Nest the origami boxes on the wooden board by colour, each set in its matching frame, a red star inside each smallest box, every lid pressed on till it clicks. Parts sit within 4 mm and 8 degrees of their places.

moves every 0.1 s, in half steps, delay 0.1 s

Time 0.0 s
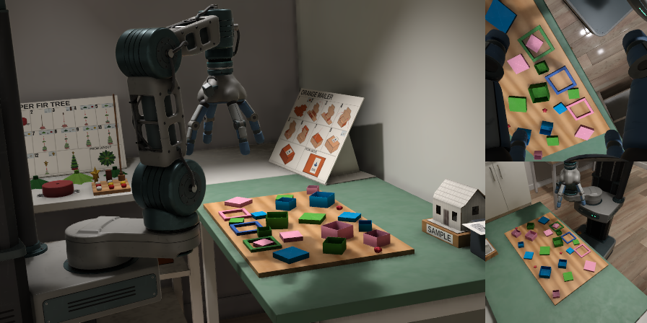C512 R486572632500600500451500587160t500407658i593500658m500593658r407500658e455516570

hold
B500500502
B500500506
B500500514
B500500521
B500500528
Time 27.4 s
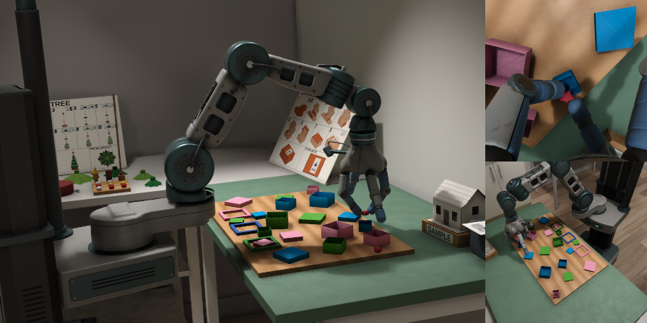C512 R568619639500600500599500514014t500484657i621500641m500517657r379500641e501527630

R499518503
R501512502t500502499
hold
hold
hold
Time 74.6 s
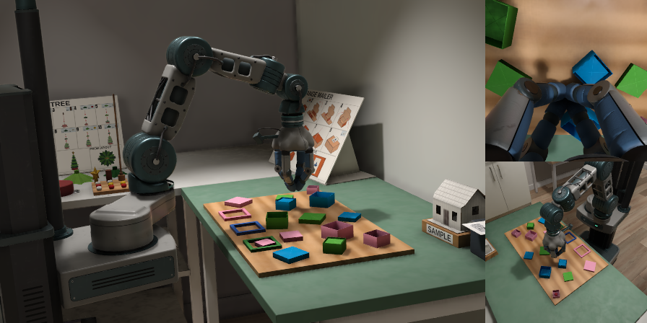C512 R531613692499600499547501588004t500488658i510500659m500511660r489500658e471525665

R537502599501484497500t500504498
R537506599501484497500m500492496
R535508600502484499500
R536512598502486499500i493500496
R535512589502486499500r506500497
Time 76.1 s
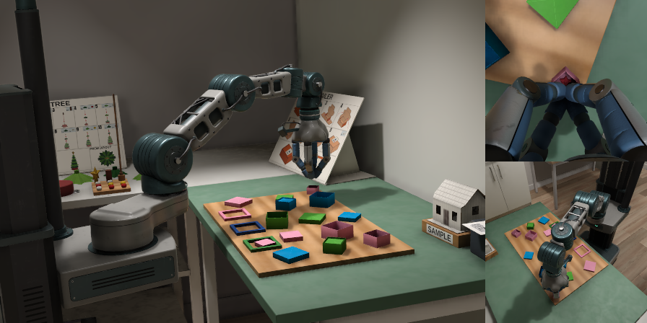C512 R545616731500600500527500596005t500488658i510500658m500512658r490500658e490548684

R480494441500514500500t500493499i509500499m500507499r493500499
R471496419500516500500t500489500i514500500m500513499r488500500e451436460
R466496403500518500500i513500500m500513499r489500500
R463496401500518500500i508500500m500508500r493500500
R464500398498518501500t500499500i502500500m500502500r498500500
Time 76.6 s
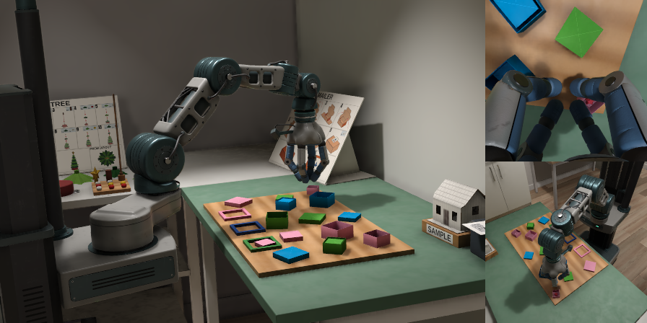C512 R539615713500600500540499592027t500478658i523500657m500523657r479500658e478532673

R463500396498518501500
R463500396498518501500i499500500m500499500
R464500398498518501500t500501500i499500500m500499500
R464500398498518501500i499500500m500498500
R464500398499518503500i499500500
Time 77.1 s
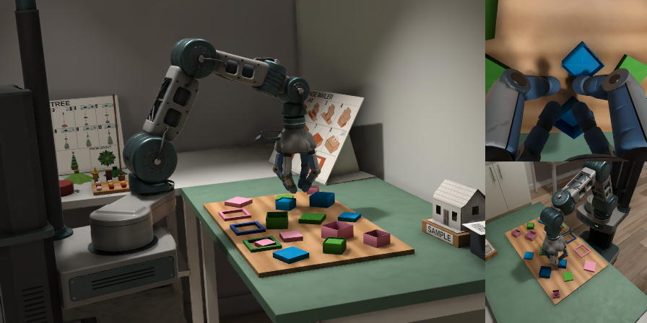C512 R529615686501600500554499584027t500478658i523500657m500524657r478500658e466522660

R464500398499518503500i499500500
R467500399498518501500r501500500
R465500400498518501500t500501500i499500500m500499500
R464500398498518501500
R464500398498518501500
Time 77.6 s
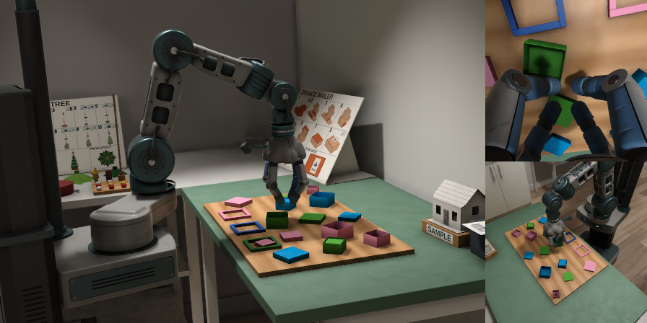C512 R520615659501600501567499574024t500478658i522500657m500522657r478500658e455517651

R464500398498518501500
R467504399499518503500
R467508399499518503500
R466512402498518501500
R467510410500516500500
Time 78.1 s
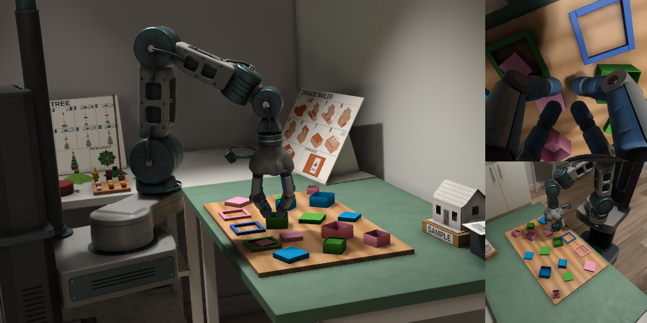C512 R511616633500600500578500562024t500479658i522500657m500521657r479500658e449516646

R476508432500514500500
R485506454498512501500
R493504479498508501500
hold
hold
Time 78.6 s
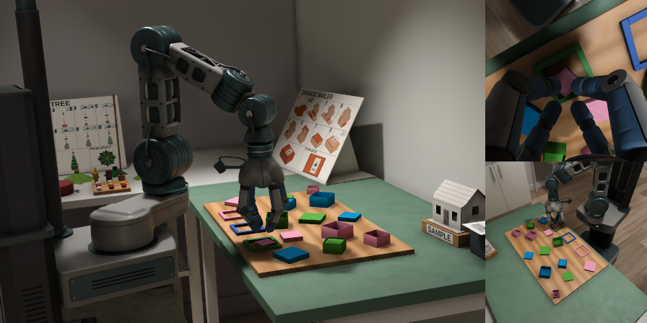C512 R506618620501600501584499554023t500479658i522500657m500521657r479500658e450515645

hold
hold
R500514500
R500528500498500501500
R500532500
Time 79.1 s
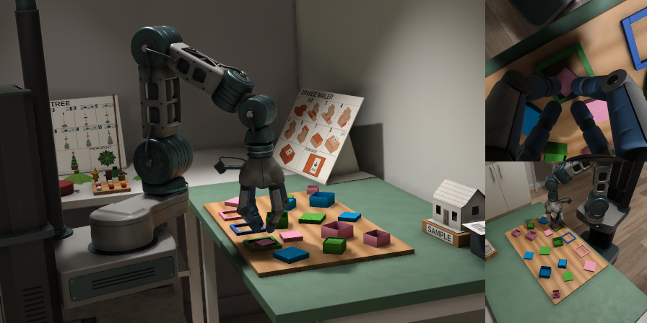C512 R506619620500600500584500554023t500479658i522500657m500521657r479500658e451515645

R498528501
R498520501
R500514500
hold
hold
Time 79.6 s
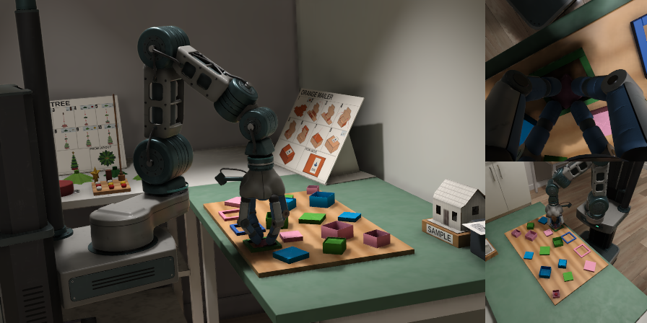C512 R506626620500600499584500554023t500479658i522500657m500521657r479500658e454516643

hold
Rt500505500i495500500m500495500r505500500
hold
R500502500t500505500i495500500m500495500r505500500
R500502500t500505500i495500500m500495500r505500500
Rt500502499i498500499m500498499r502500499
Rt500503498i495500497m500495497r505500497
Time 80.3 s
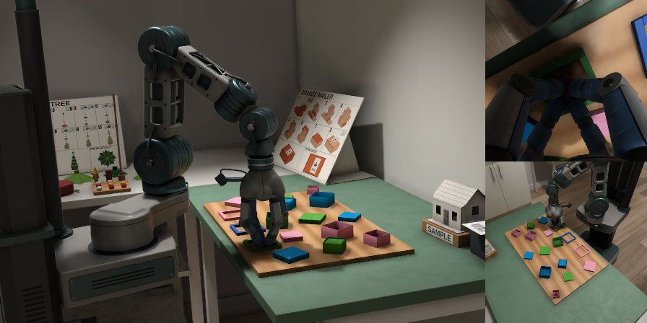C512 R506625620500600499584500554015t500483658i518500658m500518658r483500658e454516643

hold
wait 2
R500498500
R498492501
R498482501
R498476501
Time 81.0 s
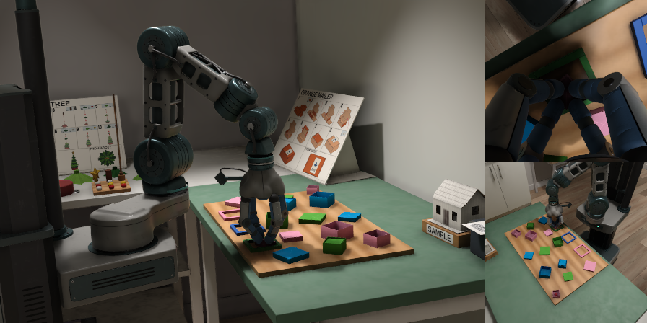C512 R506624620500600499584500554016t500483658i518500657m500518658r483500658e453516644

R496474502
R496474502
R496482502
hold
hold
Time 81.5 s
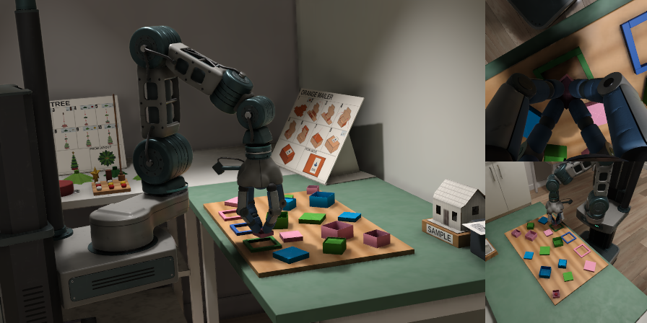C512 R505619620500600499584500554016t500483658i518500657m500518658r483500658e449515645

hold
hold
R506490515500494500500
R514478533500490500500
R524472564500486500500
R532472588500482500500
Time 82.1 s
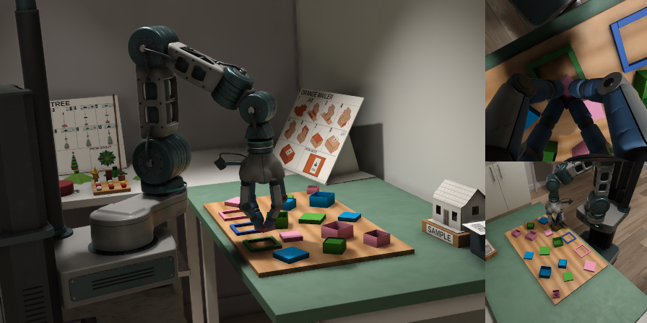C512 R507616625500600499582500557016t500483658i518500657m500518658r483500658e448515646

R537482606501480502500
R540492611501480502500e521506519
R542500611502480499500
R540502611502480499500
R542500611502480499500
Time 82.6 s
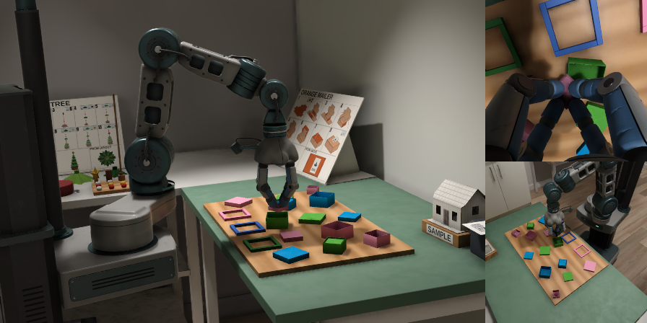C512 R518613655499600499569501572016t500483658i518500657m500518658r483500658e453517651

R542500611502480499500
R540500611501480497500
R542500611501480497500
R542500611502482499500
R542500611502482499500
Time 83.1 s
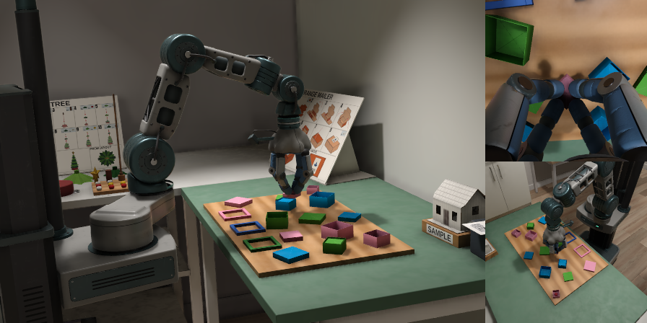C512 R529613685500600499555501583016t500483658i518500657m500518658r483500658e466522661

R541502609502480499500
R541502609502480499500
R543506610502480499500
R543510610502480499500
R542512606502480499500
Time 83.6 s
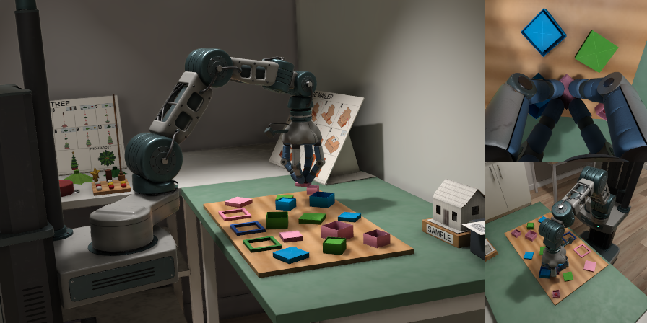C512 R539614714499600499540502592016t500483658i518500657m500518658r483500658e481534675

R538512597502482499500
R531510574504484498500
R521508545504488498500
R512502519502492499500
hold
